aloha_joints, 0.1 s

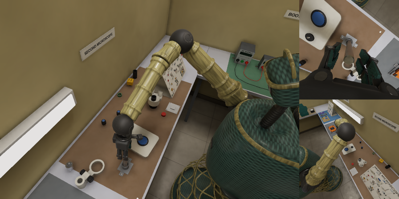R joints 128 4 62 99 -53 -65 69, 627 196 186, 1 0 -100, -12 99 -1, 56. Torso joints 548. Base. Camera 444 590 1020, 14 -68 -72, -96 -28 7
[2.234, 0.071, 1.075, 1.725, -0.917, -1.133, 1.211, 0.50, 0.548, 0.000, 0.000, 0.000]

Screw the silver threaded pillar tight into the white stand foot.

[2.234, 0.070, 1.075, 1.725, -0.917, -1.133, 1.211, 0.14, 0.548, 0.000, 0.000, 0.000]
